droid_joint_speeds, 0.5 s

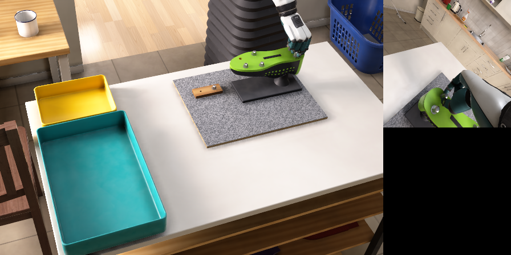R joints 34 3 89 9 -86 -7, 595 -234 1012, 0 1 -100, 99 16 0, 0, tips 14 35 124, 16 57 125, 7 44 67, -10 40 59, -21 40 53. Torso joints 442. Base. Camera 1707 -1241 2097, -62 34 -71, 45 89 4

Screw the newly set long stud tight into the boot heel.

[0.20, -0.39, -0.62, -1.48, -0.16, 1.96, 1.00, 0.002, 0.001, 0.000, 0.000, 0.000, 0.000, 0.000, 0.001, -0.005, -0.001, 0.002, -0.002, -0.001, 0.002, -0.002, 0.000, 0.000, 0.000, 0.000]
